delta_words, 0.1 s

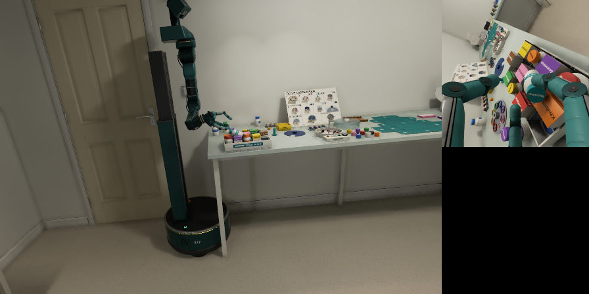R 14 384 1623, 93 37 2, -37 93 -1, 55, tips 0 -36 153, 31 18 153, -31 18 152. Base. Camera 1396, -3 31 95, 100 9 0

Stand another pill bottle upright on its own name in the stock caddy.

R down 3 tipaway 0 close 1t500500500i499500500m500499500 B500500500
